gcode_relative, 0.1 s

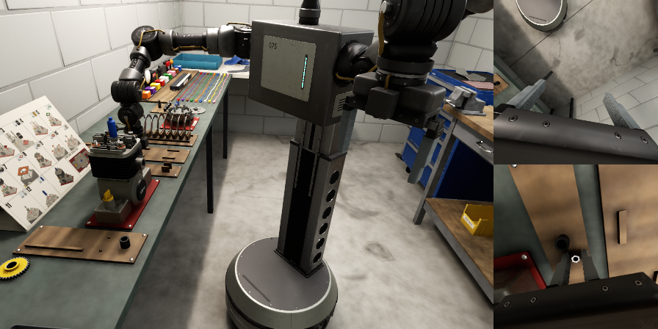R 498 -388 840, 0 0 -100, -70 -72 0, 22. L 439 486 1226, 0 0 -100, 0 100 0, 110. Base. Camera 878 670 1442, -58 -65 -49, -76 65 5

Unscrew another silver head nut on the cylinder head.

T1 G91 G1 X0.0 Y0.0 Z8.0
